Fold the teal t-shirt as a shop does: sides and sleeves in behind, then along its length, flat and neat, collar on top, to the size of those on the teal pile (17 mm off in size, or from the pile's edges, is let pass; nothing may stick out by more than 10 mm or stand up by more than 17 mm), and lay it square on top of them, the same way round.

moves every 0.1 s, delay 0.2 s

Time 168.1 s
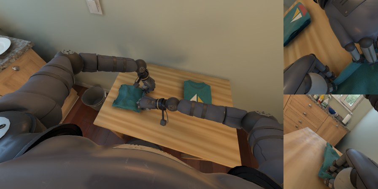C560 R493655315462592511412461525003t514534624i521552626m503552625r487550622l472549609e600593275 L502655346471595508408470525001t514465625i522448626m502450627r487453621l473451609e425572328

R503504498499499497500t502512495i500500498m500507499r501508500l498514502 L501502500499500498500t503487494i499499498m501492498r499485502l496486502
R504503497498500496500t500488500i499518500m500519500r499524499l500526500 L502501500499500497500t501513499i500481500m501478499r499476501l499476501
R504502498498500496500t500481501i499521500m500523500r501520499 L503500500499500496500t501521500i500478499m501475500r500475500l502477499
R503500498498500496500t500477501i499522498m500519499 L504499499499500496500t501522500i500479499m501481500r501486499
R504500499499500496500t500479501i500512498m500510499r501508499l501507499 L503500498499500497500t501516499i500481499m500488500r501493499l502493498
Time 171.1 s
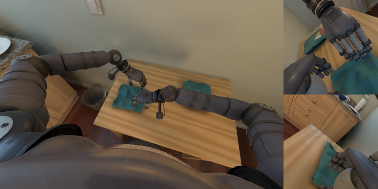C560 R494642313488599504404487527046t515517624i521577625m504577625r487577622l472580609e598588280 L487636344504600499404504527046t515484624i521423625m504423625r487423622l473421609e397568317

R499500500 L479501497499500497500
L478502497499500497500
L477502497499500497500
L476503496499500497500
R499500500 L476504495499500498500
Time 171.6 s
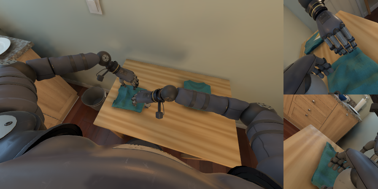C560 R494642314488599504404487527046t515517624i521577625m504577625r487577622l472580609e598588280 L475637343510600498404510526046t515484624i521423625m504423625r487423622l473421609e388568310

L476506494499500498500e486496487
L475507495499500497500e487496487
L474508495499500497500
L473509494499500498500
L481507495499500498500
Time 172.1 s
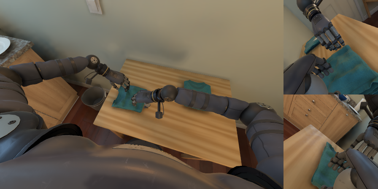C560 R494641314488599504404487527046t515517624i521577625m504577625r487577622l472580609e597588281 L462639340515599496405515526046t515484624i521423625m504423625r487423622l473421609e380567302

L492503498
hold
R500500500
hold
L500501500
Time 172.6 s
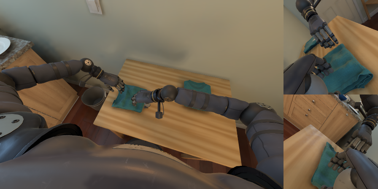C560 R494642314488599504404487527046t515517624i521577625m504577625r487577622l472580609e597588281 L456642339517598495405518526046t515484624i521423625m504423625r487423622l473421609e377567298

L500504500501500501500
L500508499
L500510499500500502500
L500511500500500502500
L500511500501500502500
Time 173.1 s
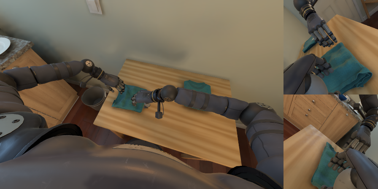C560 R493642314488599504404487527046t515517624i521577625m504577625r487577622l472580609e597588281 L456644339516599496405516526046t515484624i521423625m504423625r487423622l473421609e377567298

L500512499501500502500
L500512499
L500511499500500502500
L500510500
L500509500501500501500
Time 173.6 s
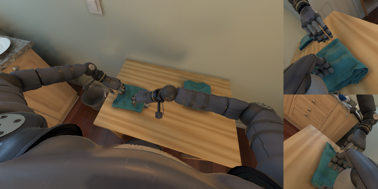C560 R493642314488599504404487527046t515517624i521577625m504577625r487577622l472580609e597588281 L455650339513599497404513526046t515484624i521423625m504423625r487423622l473421609e379570299

L500508499501500501500
hold
L500501500
L500500500
hold
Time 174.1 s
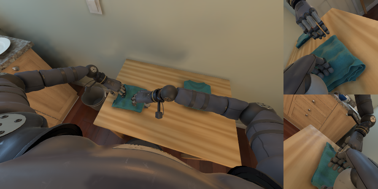C560 R493642314488599504404487527046t515517624i521577625m504577625r487577622l472580609e597588281 L455654339511599497404511526046t515484624i521423625m504423625r487423622l473421609e380571300

Lt500499500i500501500m500501500r500502500l500502500
L501500500499500499500t500496500i500504500m500505500r500506500l500506500
L502501499499500497500i500504500
L503501499499500496500t500496500i500504500m500505500r500506500l500506500
L502501499499500497500t500497500i500504500m500505500r500506500l500505500
L503500499499500497500t500497500i500504500m500505500r500506500l500505500
L503500499500500497500t499497500i500504500m500505500r500506500l500505500
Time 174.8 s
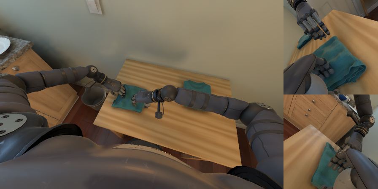C560 R493642314488599504404487527046t515517624i521577625m504577625r487577622l472580609e597588281 L456654338513599496405514526038t515480624i521427625m504427625r487428622l473427609e380572300

L503500499500500497500t499496500i500504500m500505500r500506500l500505500
L502500500499500497500t500496500i500504500m500505500r500506500l500504500
L503500500498500496500t500496500i500504500m500505500r500506500l500504500
L503500499499500495500t500496500i500504500m500505500r500506500l500504500e501501501
Lt500496500i500504500m500505500r500506499l500504500
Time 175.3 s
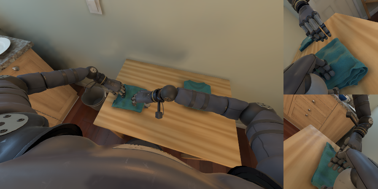C560 R493642314488599504404487527046t515517624i521577625m504577625r487577622l472580609e597588281 L458654338519598495406520526025t515475624i521434625m504436625r487439622l473435609e381574299

L502499499t500495500i500504500m500505500r500506499l500504500
L503499499499500498500t500495500i500504500m500505500r500506500l500504500
L503500499498500494500t500495500i500504500m500505500r500505500l500505500
L501501500498500492500t500495500i500505500m500505500r500505500l500505500
L500500500498500493500t500495500i500505500m500505500l500505500
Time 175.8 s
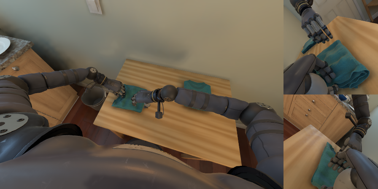C560 R493641314488599504404487527046t515517624i521577625m504577625r487577622l472580609e597588281 L459654337525597494407526526011t515469624i521440625m504444625r487448622l472442609e381574299

L500500500t500495500i500505500m500505500l500505500
Lt500494500i500506500m500505500l500504500
Lt500494500i500506500
Lt500494500i500507498
Lt500493499
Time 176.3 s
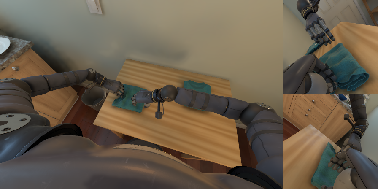C560 R493641314488599504404487527046t515517624i521577625m504577625r487577622l472580609e597588281 L460654337534594491410535525000t515462625i521447626m504451626r487453622l472450609e382577298

Lt500492499
Lt501487495i499506498m500504498
Lt503472486i498514494m501508495
Lt506460475i497523488m501512492
Lt506461476i497524488
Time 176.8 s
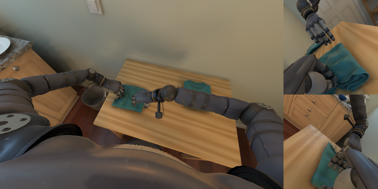C560 R493641314488599504404487527046t515517624i521577625m504577625r487577622l472580609e597588281 L460654337533594491410535525000t514458625i521449626m504453626r487453622l472451609e382577298

Lt506464477m500511493
hold
hold
L499497500499500498500
L498495500499500496500
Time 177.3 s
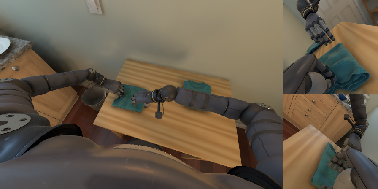C560 R493641314488599504404487527046t515517624i521577625m504577625r487577622l472580609e597588281 L460654337533594491410535525000t514453623i522449626m504454625r487453622l472451609e382577298

L496493501499500495500
L495492501499500495500
L495492501498500494500
L495493501498500493500
L494494502498500493500
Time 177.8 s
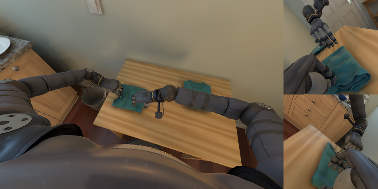C560 R493641314488599504404487527046t515517624i521577625m504577625r487577622l472580609e597588281 L459651337540591489413542524000t514453623i522449626m504454625r487453622l472451609e381577297

L494495502498500493500t501504502i499500500m500496501r500496500l501497500
L494496502498500494500
L495497501498500494500t501503501m500497500l500497500e502508496
L496498501499500495500i500502499m500498500e502509495
L496499501499500497500t500498499i500504499m500499500e502508497
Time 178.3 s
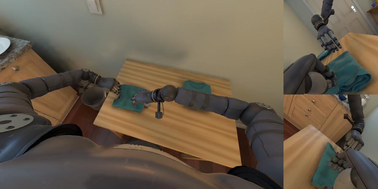C560 R493641314488599504404487527046t515517624i521577625m504577625r487577622l472580609e597588281 L456648338551585486418553522000t515456625i521447626m504451625r487450621l473448609e381579296

L498499501499500498500t501495498i500505498
Lt500498499i500503499
Lt500500499
Lt500499499
hold
Lt500497499
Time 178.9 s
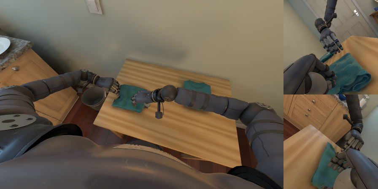C560 R493642314488599504404487527046t515517624i521577625m504577625r487577622l472580609e597588281 L455647339556582485421558521000t515456624i522448626m504450625r487449622l472447609e382582294

Rt500502500i500498500m500498500r500497500l500497500
R497499500500499499500t500504500i500496500m500496500r500496500l500495500 L500499502501501501500t500502500i500499500m499496501r500496500l500496501
R493497501t500504500i500496500m500496500r500496500 L500497504501501503500t500513501i501489501m499490501r500491500l499488501
R489496502499499498500t500507499m500499500 L500495506501501504500t500522501i500481500m499480501r500481500l499483500
R488496502499498498500t500501500m500499500 L499494508501502505500t500520500i499482499m500485499r501486500l500486500
R486496502500498498500t501507499i500497500m500498500 L499493509502502505500m501488500r500490500l501491499
R485496502500498498500t500498500i500500501m500499500 L500494509502502506500m501494500r500494500l501495499
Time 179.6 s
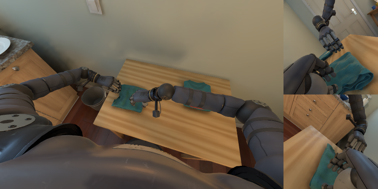C560 R490640314490599503404490525035t515523624i521573625m504573625r487573622l472575609e595588283 L454646341552584485419554524022t515472625i522434626m503436626r487435622l471433610e382581296

R483496503499497498500 L501494510502502506500t500501500
R481496503499497498500i500501500 L501494510502503506500i500501500r500498500
R480497503500497498500 L500495510502503507500
R479498503500497497500 L501495511503503507500
R478498503499497497500 L502496511503503507500
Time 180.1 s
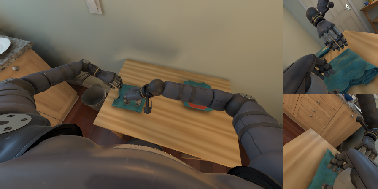C560 R481638315493600501402493521036t515521624i521573626m504572625r487573622l472575609e586587289 L454643346541590486415543529037t514480624i521428625m504427626r487427622l472426609e383578299

R476498503499496497500 L503497510503503508500
R475500504500496497500e472494513 L503499510503502508500
R472501505500496498500 L503500511503502507500
R469503505500496498500 L504501512502502506500
R467506505500495498500 L504502512502502506500
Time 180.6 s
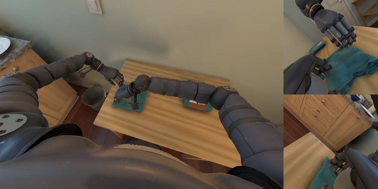C560 R470638317499600500401499515036t515521624i521573625m504572625r487573622l472575609e572585296 L455642351529595489412531535037t514479624i521428625m504427626r487427622l472426609e386576304

R467508505500495498500 L504503511503502506500
R468510505500495498500 L504504510503502506500
R472510504500495497500 L503504509503502506500e509496510
R478510503501495497500 L503505507503502506500
R486510502501496498500 L502505504502502505500
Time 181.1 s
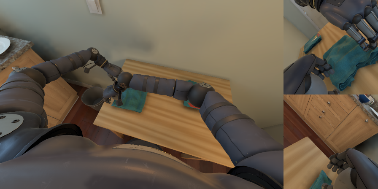C560 R452642320504600499400504505036t515521624i521573625m504572625r487573622l472575609e552585299 L456644358516598493410518540037t514479624i521428625m504427626r487427622l472426609e392576309

R493510501 L502506501502502503500
R498509501500499500500 L501506501501501502500
R500509500 L500508500
R500509500e498510494 L500509500
R500510500e498512493 L500510499
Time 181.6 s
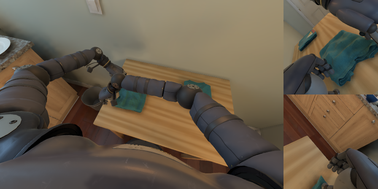C560 R446647321507600500400507499036t515521624i521573625m504572625r487573622l472575609e541586298 L457647360510599495410511543037t514479624i521428625m504427626r487427622l472426609e395575312

R500509499e498509494 L500509500
R501508500 L500509500
R500508500 L501509499
R500508500 L500509499
R500507500 L500507500
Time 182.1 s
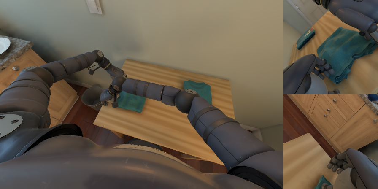C560 R446652321507600500400507499036t515521624i521573625m504572625r487573622l472575609e540590295 L457652360510599495410511543037t514479624i521428625m504427626r487427622l472426609e397578313

R501506500 L500506500
R500504500 L500504500
L500502500
Rt500501501
Li499500500
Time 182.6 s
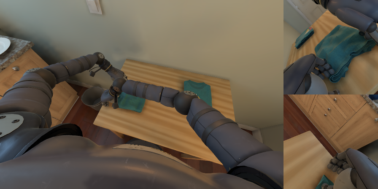C560 R446655321507600500400507500037t515520624i521573625m504572625r487573622l472575609e539591295 L457655360510599495410511543037t514479624i521428625m504427626r487427622l472426609e398579313

hold
Rt500502500 Lt501499500m500501499
Li500499500
R501502500
hold
Rt500504499i500499500r500499500l500499500 Li500501500r500501500l500502500
R502502500500500499500t500507499i500495500m500496500r500495500l500495500 L501501500500500499500t500496500i500505500m500504500r500505500l500506500
R503502500500500498500t500506500l500495500 L502501499499500498500m500504501
R503502500500500497500i500495500m500496500r500495500l500495500 L503501499498500497500t500496500i500505500m500504501r500505500l500505500
R503502500t500504500i500495500m500496500r500495500l500495500 L503501499499500497500t500497500i500505500m500504500r500505500l500505500
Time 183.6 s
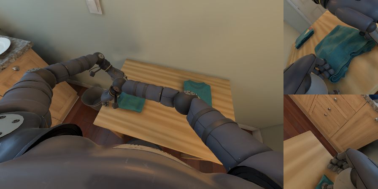C560 R446655321508600500400508500033t515523624i521571625m504571625r487571622l472573609e539591295 L457655360510599495410511543034t515478624i521429625m504429625r487429622l472428609e398580313

R503502500500500498500t500505500i500495500m500496500r500495500l500495500 L503501499499500497500t500497500i500505500m500505500r500505500l500505500
R504502500500500498500t500505500i500495500m500496500r500495500l500495500 L503501499499500497500t500497500i500505500m500505500r500505500l501505500
R504502500500500497500t500505500i500495500m500496500r500495500l500495500 L503502499498500497500t500496500i500505500m500505500r500505500l501505500
R503502500500500497500t500505500i500495500m500496500r500495500l500495500 L502502499498500496500i500505500m500505500r500505500l500504500
R502502501500500496500t501504500i500495500m500496500r500495500l500495500 L502502499497500494500t499496500i500506500m500505500r500505500l500504500
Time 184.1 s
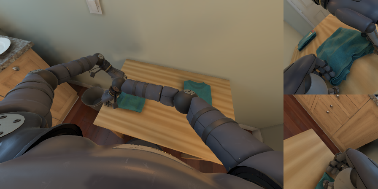C560 R448655321512599500401512500019t515529625i521563625m504564625r487563622l472564609e539590295 L458655359516599493411517543021t516473624i521437626m504437625r487437622l472437609e399581312

R502502501500500496500t501505500i500494500m500496500r500495500l500495500 L502502499496500493500t499496500i500506500m500505500r500505500l500504500
R502502500t500505500i500494500m500495500r500495500l501495500 L502502499497500493500t500496500i500506500m500505500r500505500l500504500
R502502500500500499500t500505500i500494500m500495500r500495500l501495500 L502502500497500494500t500496500i500507499m500505500r500505500l500504500
Rt500506500i500493499m500495500r500495500l500495500 Lt500496500i500507499m500505500r500506500l500504500
Rt500507499i500493498m500495500r500494500l500495500 Lt500496501i500506499m500505500r500506500l500505500
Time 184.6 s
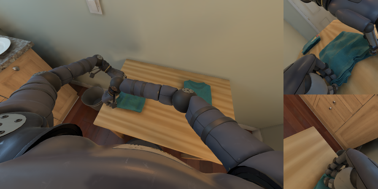C560 R449655321518598500402518500007t515535625i521555626m504559625r487555622l472557609e537589296 L460655358525596488413527542008t515467624i521444626m504444625r487444622l472443609e401584312

Rt500503499m500495500l500496500 Lt500495500i500506498m500506499l500505500
Ri500497499m500495500 Lt500493500
Rm500494500 Lt500495499i500502499m500501499
Rt502516495i499493497m500497498 Lt502480493i498511496m501505498
Rt504531487i498485493m501494495 Lt504465483i497520491m501510495
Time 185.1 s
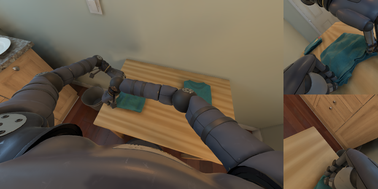C560 R449655321518598500402518500001t514536626i522551626m504552626r487547622l472550609e537588296 L460655358528595487414532541000t515464625i522450626m504451626r487452622l472450609e402585313

Rt506544477i497477489m501491493 Lt506458475i497525487m501512493
Rt506544475i496477488m501489493 Li497525487m502512493
Rt506538477
Ri496476488
Rt507534479m504487493 Lt506459476
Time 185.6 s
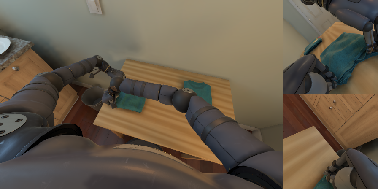C560 R450655321518598500402518499000t514546623i522550626m501552626r487547622l472549609e537589296 L460655358528595486414532541000t515460624i521450626m504453625r487453622l472451609e402585312

R500499500 L499500500500500499500
R499496500500501501500m504486493 L498497500500499499500
R498493501500501502500t507534479i496476487 L497493500499499499500i496526486
R497491501500501503500 L496491501499499498500
R496491500500501504500 L496490502498498496500
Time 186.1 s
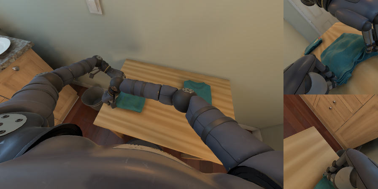C560 R449655321518598500402518500000t513548622i522550625m502553626r487547622l472549609e537588296 L460655358529595487415532541000t515459624i522449626m503454624r487453622l472451609e401585312

R496491500500502505500i496478488m501480489 L495492501498498494500
R496492500500502506500t510529482m500479489 L494493501497498494500
R496493501500502506500i498487493 L494494502497498494500
R496495501500502506500t511525484 L495496502498499495500
R497496500500501505500 L496497501498499495500e502499502
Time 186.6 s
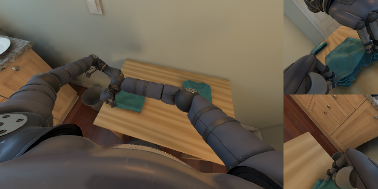C560 R447650321511599500401511502000t509556619i520539621m501558629r487547622l472549609e540589296 L458651358536592485416539537000t515459624i522449626m503454624r487453622l472451609e400584311

R498498500500501503500 L498498501
hold
L500500500
hold
hold
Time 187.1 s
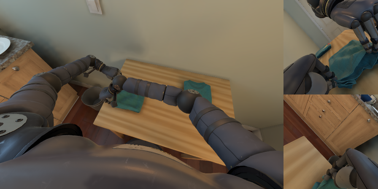C560 R446648322503600500400503505000t510556619i520539621m503559630r487547622l472549609e542590296 L456649359543588482418547534000t515459624i522449626m503454624r487453622l472451609e401584312

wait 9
R500497500 L500496500
R500493500 L500493500
R500490500 L500490500500499501500
R501488500 L501488499501499502500
R501486499500500499500 L501486499
R500485499500501499500e502490506 L501485499501500502500
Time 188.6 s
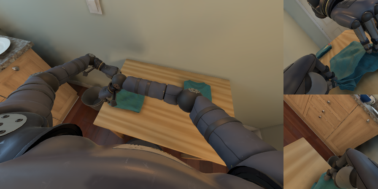C560 R445645322503600500400503505000t510556619i520539621m503559630r487547622l472549609e542589296 L456645359542589483418546534000t515459624i522449626m503454624r487453622l472451609e399583311

R500484500 L501484500
R501484500 L501484500500499502500
R501483500500500499500 L501483499501499502500
R501482499500501499500 L502482499501499502500
R501482499500501498500 L502482499501499502500
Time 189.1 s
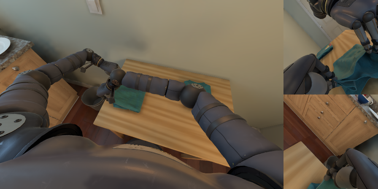C560 R446637322504600500400504506000t510556619i520539621m503559630r487547622l472549609e544585299 L456637359539591484416542534000t515459624i522449626m503454624r487453622l472451609e394579310

R503483499499501498500 L503482499501499502500
R504483499499501498500 L505482499501499502500
R505484499500501498500 L506483499500499502500
R505485498500501498500 L506485498500499502500e495490500
R506486498500501498500 L506486498501499502500
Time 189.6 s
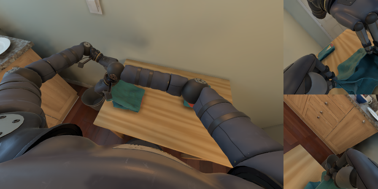C560 R447628321507600499401507508000t510556619i520539621m503559630r487547622l472549609e545581301 L458628359536592487414538533000t515459624i522449626m503454624r487453622l472451609e389574308

R506487498500501498500e504488506 L506487498
R505489498500501498500e504484507 L506489498500499501500
R505491499e504485506 L506491498500499501500
R505493499499500499500e504488504 L504492498
R503496499 L502495499
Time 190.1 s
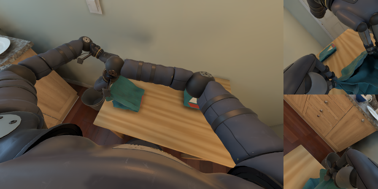C560 R450621320511599499401511509000t510556618i520539621m503559630r487547622l472549609e547575304 L461621358533594488412535532000t515459624i522449626m503454624r487453622l472451609e387570308

L501498500
hold
hold
hold
R500499500
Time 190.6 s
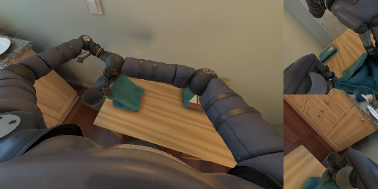C560 R451620320511599498401511509000t510556618i520539621m503559630r487547622l472549609e548572305 L461620358533594488412535532000t515459624i522449626m503454624r487453622l472451609e387570308

hold
hold
hold
hold
hold
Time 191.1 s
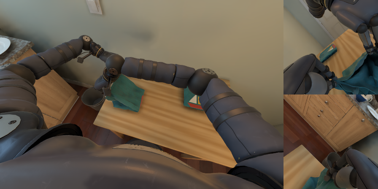C560 R451620320511599498401511509000t509556618i520538621m503559630r487547622l472549609e548572305 L461620358533594488412535532000t515459624i522449626m503454624r487453622l472451609e387570308

hold
hold
hold
R499503502 L499503501
R498507504501500501500 L497507501
R497509505501499502500 L496509502500500499500
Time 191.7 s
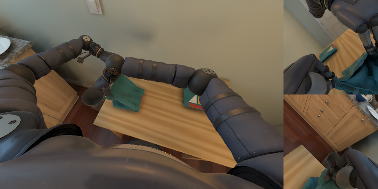C560 R451620320511599499401511509000t509556618i520538621m503559630r487547622l472549609e548572305 L461620358533594488412535532000t515459624i522449626m503454624r487453622l472451609e387570308

R498510506500499502500 L496510502
R497511506500499503500 L496511502499501499500
R497512506500499503500 L495512503499501498500
R497513507500499503500 L495513503500501498500
R497513508501498503500 L495514502500501498500
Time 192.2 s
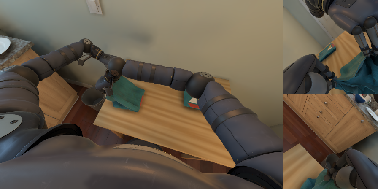C560 R449625323507600499401507508000t509556618i520538621m503559630r487547622l472549609e547575304 L459625359534593487413537532000t515459624i522449626m503454624r487453622l472451609e388572308

R497514507501498503500 L495514503499501498500
R497514507500498504500 L494514503499501498500
R497515507500499504500 L495515503499501498500
R497515507501499503500 L495515502499501498500
R497515507501498503500 L496515502499501498500
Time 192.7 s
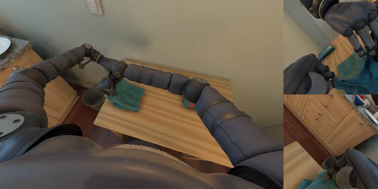C560 R448633327501600499400501505000t509556618i520538621m503559630r487547622l472549609e545580302 L456633360538591485415541533000t515459624i522449626m503454624r487453622l472451609e392576309

R497515507500498503500 L496515502499501498500
R497514506500499504500 L496515502
R498514504500499504500 L496514501500501498500
R498513501500499503500 L497512500e508505505
R498511498500499502500 L497511500499501499500e508502504
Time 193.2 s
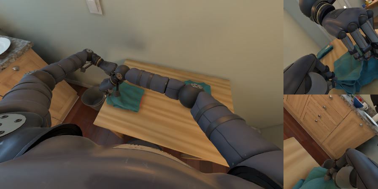C560 R446641331495600500400495502000t509556618i520538621m503559630r487547622l472549609e543585299 L454641361541590483417544534000t515459624i522449626m503454624r487453622l472451609e397581311

R497509494 L498510500
R497509492501499501500 L498509499500501499500
R496508492501499502500 L498508498
R497507492500499502500 L498507499500501500500
R497506492 L499507499
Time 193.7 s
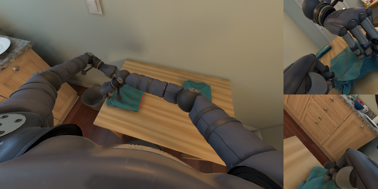C560 R444646329492600500400492500000t509556618i520538621m503559630r487547622l472549609e542589296 L453646361543588482419547535000t515459624i522449626m503454624r487453622l472451609e401583312

R498506493 L499507499500501500500
R498506494500500501500 L499506499
R498505494 L499505500
R498505494e501501500 L499505499500501500500
R498504494 L499505499
